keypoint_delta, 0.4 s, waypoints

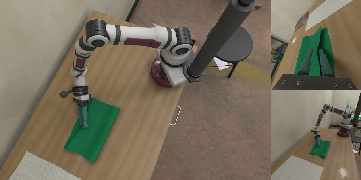R -239 898 124, 4 47 -88, -68 66 32, 22. Camera 927, -1 95 30, 100 1 0

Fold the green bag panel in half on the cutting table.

R491477504513486494484513507
